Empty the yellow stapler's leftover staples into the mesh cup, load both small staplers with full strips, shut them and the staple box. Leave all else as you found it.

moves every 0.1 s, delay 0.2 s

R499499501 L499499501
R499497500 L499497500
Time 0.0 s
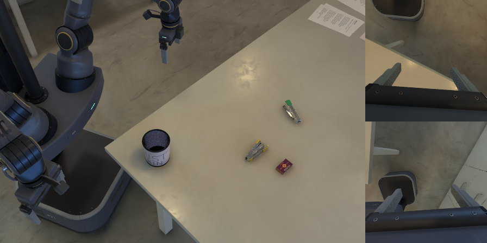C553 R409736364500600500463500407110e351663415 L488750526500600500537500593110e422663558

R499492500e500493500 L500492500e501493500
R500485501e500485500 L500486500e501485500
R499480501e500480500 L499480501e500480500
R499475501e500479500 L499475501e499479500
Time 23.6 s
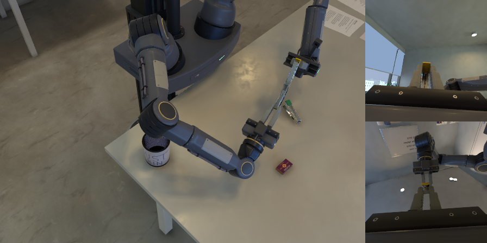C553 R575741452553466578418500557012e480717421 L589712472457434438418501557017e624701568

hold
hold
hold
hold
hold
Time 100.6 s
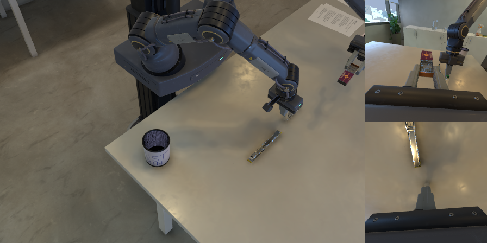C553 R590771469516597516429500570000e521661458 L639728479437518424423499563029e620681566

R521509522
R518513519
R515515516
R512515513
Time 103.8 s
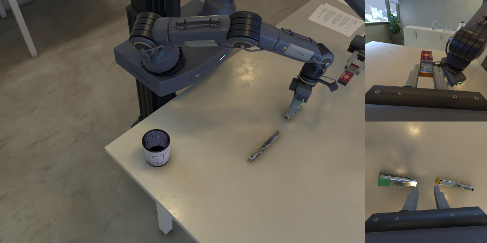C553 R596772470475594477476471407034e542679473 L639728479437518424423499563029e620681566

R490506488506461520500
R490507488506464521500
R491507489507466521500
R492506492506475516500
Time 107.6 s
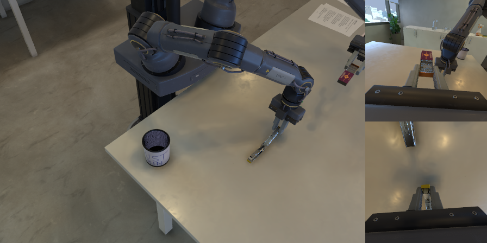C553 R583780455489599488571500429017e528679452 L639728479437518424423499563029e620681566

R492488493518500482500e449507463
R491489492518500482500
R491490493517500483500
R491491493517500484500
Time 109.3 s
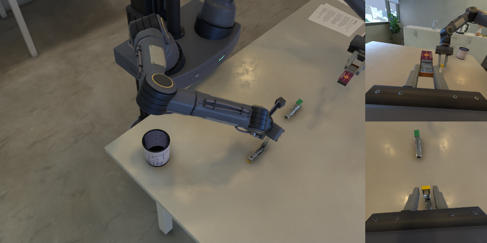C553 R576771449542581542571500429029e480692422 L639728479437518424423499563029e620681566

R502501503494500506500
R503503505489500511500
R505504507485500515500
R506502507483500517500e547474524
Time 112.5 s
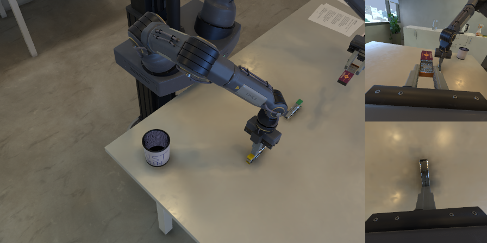C553 R560782432488598487571500429000e507673438 L639728479437518424423499563029e620681566

R499494500 L491501499
R499486500500500500538 L481503498
R499473501500503499500 L468505497
R500460502500507499500 L458508496
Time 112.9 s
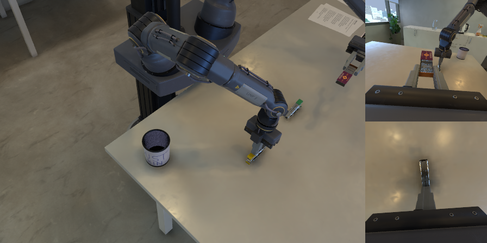C553 R560780432487598487571500429000e507673438 L637728479437517424423499563029e619681566

R500446503499514499500 L451509495
R501439505499520499500e485472513 L450509495
R502436507499526498500e487473515 L450510495
R503435509499531498500e490474518 L449511495
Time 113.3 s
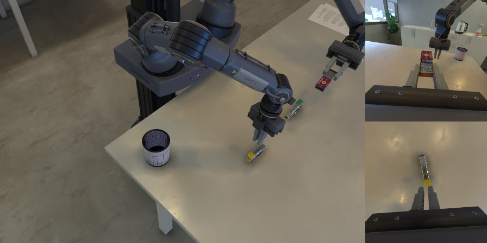C553 R560761433487598488559498419016e502663441 L619732476438517424423499563029e617674569

R503438512498535499500e494477519 L451509495
R505440514498539498500 L451509495
R506446516498541498500 L455509495
R506452517498542498500 L462508496
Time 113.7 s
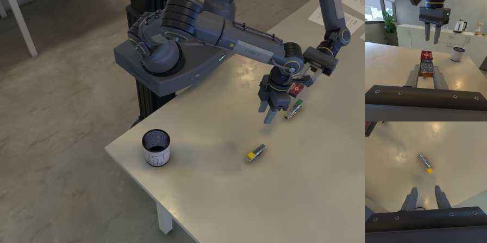C553 R562733437486599493514495401038e497651449 L597737473438517424423499563029e615670570

R507458517498542498500 L474505498
R507464518498543497500 L486502499
R508470518497545497500 L494500500
R507477518497544498500
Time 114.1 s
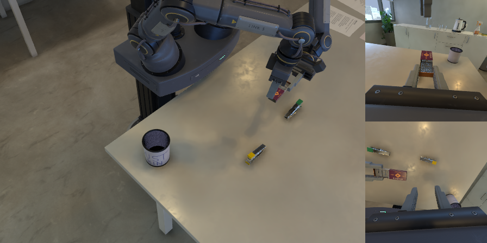C553 R565713445487599499451492413038e496644457 L583740472438517424423499563029e616671569

R508484518498544497500
R508491517498543497500
R507500516498543497500
R507509516498543497500e501497507
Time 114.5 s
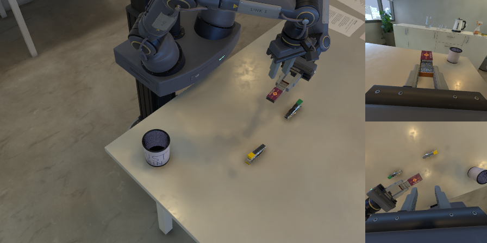C553 R569704453492600502408493462038e497640464 L582740472438517424423499563029e616671568

R506521514498542497500e503498505
R505534513498541498500e506499506
R504546511498537498500e510502504 L499500500
R503549507498530498500
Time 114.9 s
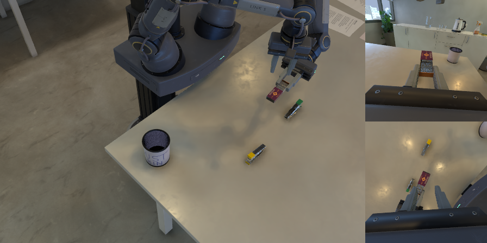C553 R572711459497600503404497526038e497638468 L582740472438517424423499563029e616671568

R501542504499521498500
R500528502499512498500
R499513500
R499503500500501500500
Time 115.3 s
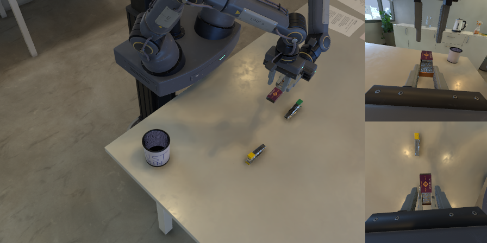C553 R574730462500600501421499561038e502639470 L582740471438517424423499563029e616671568

hold
hold
R498504500
R498510499
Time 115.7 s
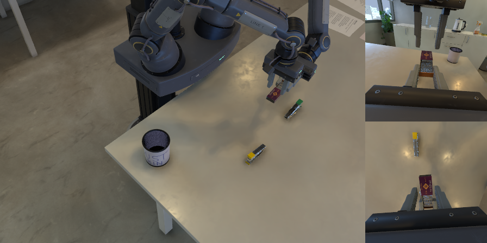C553 R574732462500600501423500564038e503640470 L582740472438517424423499563029e616671568

R498516499
R498518499
R498514500
R499507500
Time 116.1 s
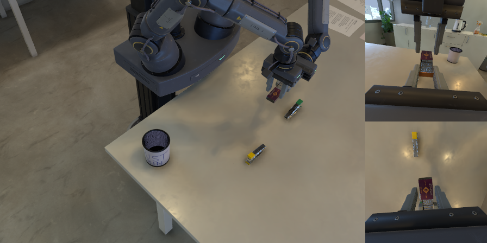C553 R574737461500600501423500563038e505641469 L582740472438517424423499563029e616671568

hold
hold
R499499501500500500497
R499499501500500500496
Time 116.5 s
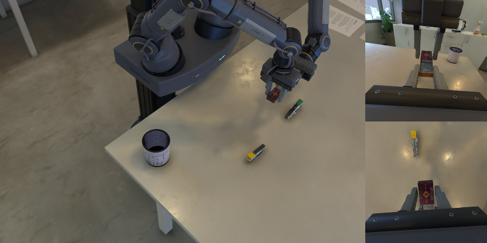C553 R574741461500600501423500563038e506642468 L582740472438517424423499563029e616671568

hold
R499500500500500499497
hold
R498499500500500500497
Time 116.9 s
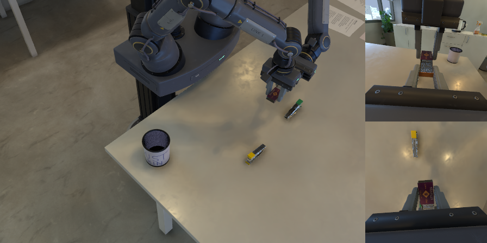C553 R574741461500600501423500563031e506642469 L582740472438517424423499563029e616671568

hold
R499499500
R499499500500500500496
R499499500500500500509
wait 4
L499499501500501500510
L499499501500501500508
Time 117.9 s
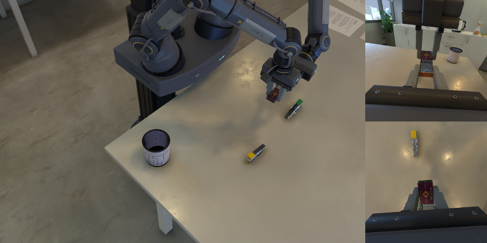C553 R574741461500600501423500563030e506642468 L582740471438517424423499563029e616671568

hold
hold
hold
hold
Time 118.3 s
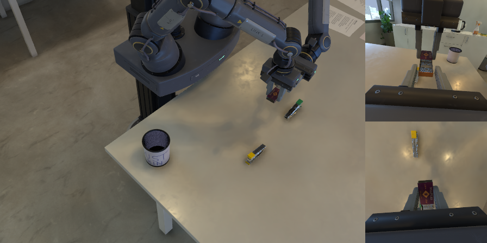C553 R574740461500600501423500564030e506642468 L582740472437517424423499564039e616671568

L500499502
L503499506
L507500511501499499500
L511500516
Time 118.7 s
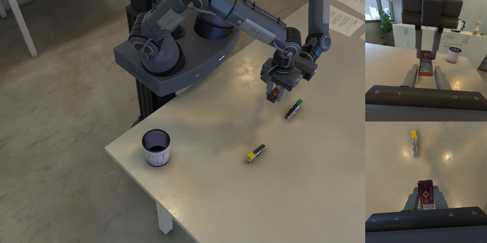C553 R574740461500600501423500564030e506642468 L583740472437517424423499564037e616671568

L510500516501500499500
L507500511501500499500
R499500500 L503501505502500498463
L501501502
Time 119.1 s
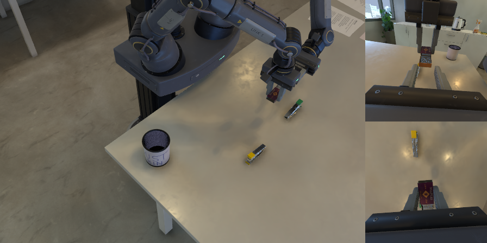C553 R574740461500600501423500564030e506642468 L587740478438519424423499563037e615669572

L499501500
L498500499
L496499497
L494499496
